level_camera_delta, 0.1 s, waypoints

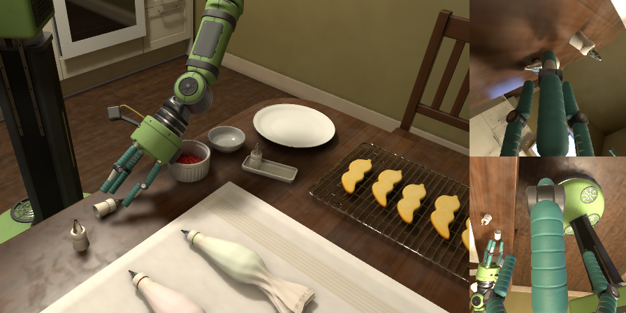R -492 256 463, 0 100 0, -100 0 -8, 102. L -184 513 576, -56 61 -55, 38 -40 -83, 40. Camera 551, 4 59 81, 100 -6 0

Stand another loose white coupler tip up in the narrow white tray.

R500500500 L491511491502500500500
